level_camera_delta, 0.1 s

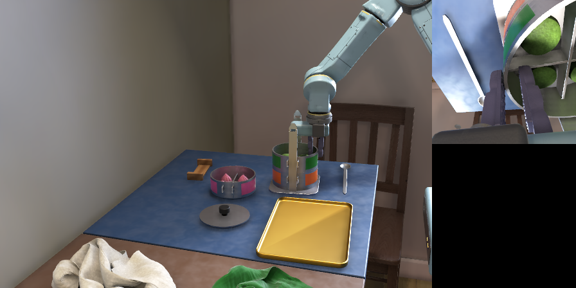R 271 462 1274, 1 100 0, -97 1 23, 15. Camera 566, -1 32 95, 100 4 0

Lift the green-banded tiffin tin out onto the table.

R499504501500500500500
